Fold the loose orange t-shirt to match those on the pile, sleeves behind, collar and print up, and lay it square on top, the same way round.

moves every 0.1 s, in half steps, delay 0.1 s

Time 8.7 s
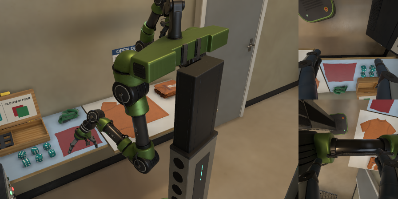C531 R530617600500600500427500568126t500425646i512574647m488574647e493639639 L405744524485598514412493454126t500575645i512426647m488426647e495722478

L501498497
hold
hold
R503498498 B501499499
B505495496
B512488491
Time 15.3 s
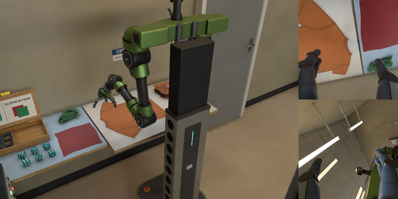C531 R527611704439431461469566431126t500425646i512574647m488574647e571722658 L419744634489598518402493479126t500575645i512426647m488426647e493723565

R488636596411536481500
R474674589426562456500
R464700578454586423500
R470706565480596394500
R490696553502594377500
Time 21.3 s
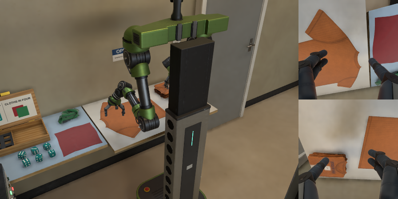C531 R543745710493599512423502436093t500445645i512555647m488555647e582724629 L437757626493599511403495477099t500559645i512442647m488442647e497718549

R478552444495494496500t500503500i500496500m500496500 L546534483495496496500t500495500
R477552443496494498500t500508500i500489500m500489500 L546532483t500492500i500509500m500509500
R477552443496496498500t500509500i500489500m500489500 L545532481496498498500t500495500i500505500m500505500
R478552444496496498500t500508500i500488500m500488500 L545534481497498495500t500492500i500505500m500505500
R478554444493498497500t500504500i500497500m500497500 L547534480495498496500t500495500i500505500m500505500
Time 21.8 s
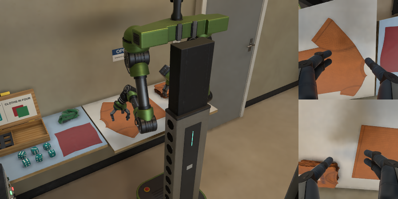C531 R538756698495599509426503433072t500455646i512544647m488544647e589723625 L447765623495600507403497475079t500549646i512453646m488453646e494715541

R477552445493500497500t500513498i500490499m500490499 L546534483495498496500t500492500i500509500m500509500
R477554445493502497500t500505500i500495500m500495500 L545534481495498496500t500495500i500505500m500505500
R478554444493502497500t500505500i500495500m500495500 L545534481495498496500t500492500i500508500m500508500
R480554446493502497500t500501500 L545532481497498495500t500495500i500505500m500505500
R480552446493502497500t500510498i500493499m500493499 L546534483497498495500t500492500i500509500m500509500
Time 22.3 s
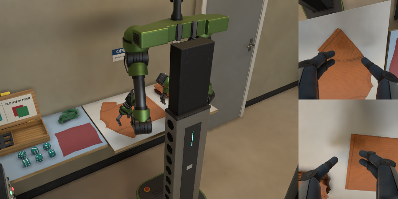C531 R533768685498600505426502433051t500466645i512534647m488534647e594722626 L457773618497600504404498473062t500540646i512461646m488461646e488714536

R480552446493502497500t500503500i500497500m500497500 L546534483497498495500t500495500i500505500m500505500
R481550448492502498500 L542532483495498496500t500495500i500505500m500505500
R487536463t500511497i500490498m500490498 L531522488t500495500i500505500m500505500
Rt500501500i500498500m500498500 L515510494t500491498i500507499m500507499
Rt500509498i500493499m500493499 Lt500498500i500503500m500503500
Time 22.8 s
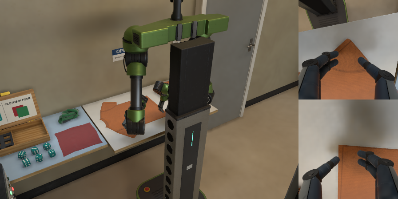C531 R528779674500600501425500434040t500472645i512529646m488529646e594722629 L467780615499600501404499472046t500532646i512469647m488469647e480713534

Rt500495502i500503501m500503501 Lt500491498i500507499m500507499
Lt500502501i500499501m500499501
hold
hold
hold
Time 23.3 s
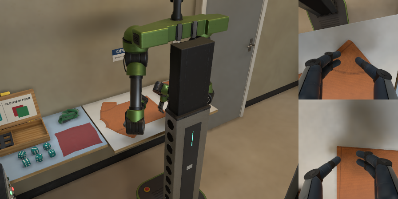C531 R528780674500600500425500434038t500472645i512527646m488527646e594722629 L467780614500600500404500472036t500527645i512473647m488473647e479713534

R500500500t500499500
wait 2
R500502500 L502502499
R501508502 L502506499
R501512502 L500512500
R501514502 L501514502
R500512500 L501514502
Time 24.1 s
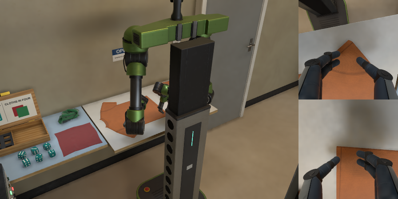C531 R528781674500600500425500434040t500471645i512528646m488528646e594722629 L467781614500600500404500472039t500529646i512472647m488472647e479713534

R500512500 L501514502499500498500
R502512499 L500514500
R502514499 L500514500
R502514499 L502512499
R501514502502502499500 L503512501
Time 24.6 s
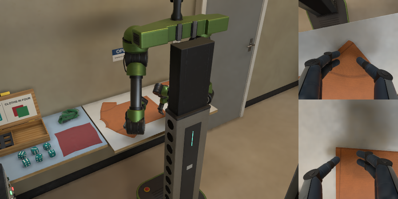C531 R528784674500600500425500434040t500471645i512528646m488528646e594722629 L467784615501600500404500472039t500529646i512472647m488472647e480713535

R501514502 L501512502
R501514502 L501514502
R500512500 L501514502
R500508500
hold
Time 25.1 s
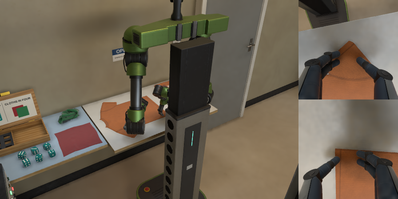C531 R528787674500600500425501434040t500471645i512528646m488528646e593722629 L467787615501600500404500472039t500529646i512472647m488472647e480714536

hold
hold
L500502500
R500502500
R500504500 L502504499
R500506500 L502506499
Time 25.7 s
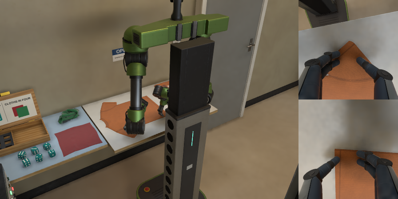C531 R528788674500600501425501434040t500471645i512528646m488528646e593722629 L467788615501600500404501472039t500529646i512472647m488472647e480714536

R502506499
R502506499 L500506500
R502506499 L500506500
R500506500 L500506500
R500506500 L502506499
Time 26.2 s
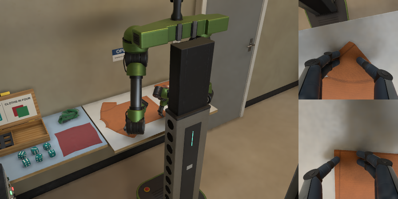C531 R528790674500600501425501434040t500471645i512528646m488528646e593722629 L467789615501600500404501472040t500529646i512472647m488472647e480714536

R500506500 L502506499
hold
Li500499500
Lm500499500
L499504498i500499500
hold
Lt500501500m500499500
hold
Rt500503500i500498500m500498500 Lt500497500i500501500m500502500
R499504498t500512497i500491498m500491498 L499504498501498497500t500490498i500507499m500507499
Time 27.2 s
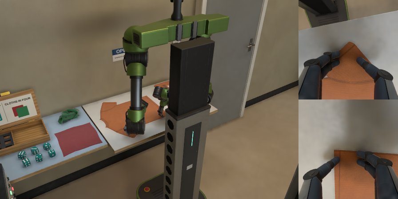C531 R528790674500600501425501434040t500471645i512528646m488528646e593722630 L467790615501600500404501472040t500529645i512472646m488472647e480714536

R498504497t500522492i500483495m500483495 Lt500481494i500514497m500515496
R497504495t500530487i500476492m500476492 Lt500472488i500522493m500523492
R497502495t500524489i500479493m500479493 L502504499t500475488i500522492m500522492
R497502495t500511496i500488497m500488497 Lt500487495i500513496m500513496
R497502495t500502502i500495500m500495501 L500502500t500498502i500504501m500505501
